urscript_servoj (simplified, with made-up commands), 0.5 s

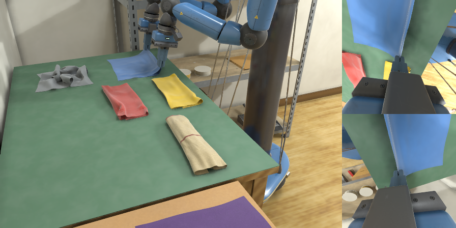R joints 6 -16 127 1 -99 -94, 369 -244 850, 20 -1 -98, 98 -3 20, 3. L joints -44 1 110 -8 -103 -50, 377 -29 850, 20 0 -98, -98 3 -20, 2. Torso joints 687. Base. Camera 763 1102 1312, -30 -81 -50, -93 36 -2
right: servoj([0.1108, -0.2810, 2.2088, 0.0172, -1.7264, -1.6460])
right: rq_move(248)
left: servoj([-0.7691, 0.0129, 1.9266, -0.1392, -1.7910, -0.8748])
left: rq_move(249)
set_torso([0.687])
set_base([0.000, 0.000, 0.0000])

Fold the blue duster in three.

right: servoj([0.1133, -0.3593, 2.2048, 0.0114, -1.6547, -1.6514])
right: rq_move(240)
left: servoj([-0.8103, -0.0373, 1.9213, -0.1347, -1.7568, -0.8274])
left: rq_move(255)
set_base([0.000, 0.000, 0.0005])
